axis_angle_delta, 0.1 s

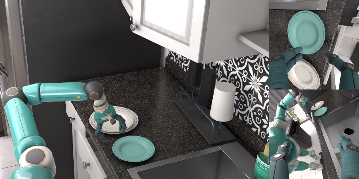R 467 -86 230, -22 82 -53, 91 -2 -42, 126, tips 0 -75 146, 12 74 147, -12 74 147. L 402 495 88, 33 3 -94, -92 -20 -33, 62, tips 0 40 146, 12 -39 147, -12 -39 146. Camera 43 -838 1088, 28 82 -49, 95 -30 4

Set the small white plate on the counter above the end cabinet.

right position: 0.0 0.0 0.0
left position: 0.6 2.5 0.5; rotation: -0.20 0.31 0.93 9.1; gripper: 6.3; thumb: 0.0 0.0 0.0; index: 0.0 0.0 0.0; middle: 0.0 0.0 0.0
